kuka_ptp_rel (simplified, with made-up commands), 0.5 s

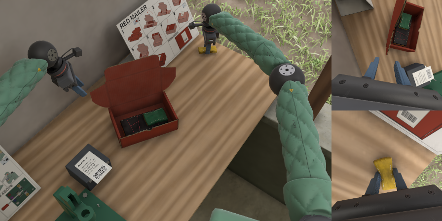R joints 92 32 -106 39 -78 82 -65, 1056 -482 14, 0 0 -100, 94 -33 0, 33. L joints 109 40 -104 87 -58 75 -49, 867 154 226, -5 -38 -92, -100 4 4, 40. Torso joints 592. Base. Camera 41 175 1149, 54 -23 -81, -40 -92 0

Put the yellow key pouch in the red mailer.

R: PTP_REL {A1 2.56, A2 0.65, A3 0.35, A4 1.17, A5 -0.17, A6 2.49, A7 0.52}
R: GRIP(32.5)
L: PTP_REL {A1 0.03, A2 0.03, A3 0.00, A4 0.07, A5 -0.01, A6 -0.01, A7 0.03}
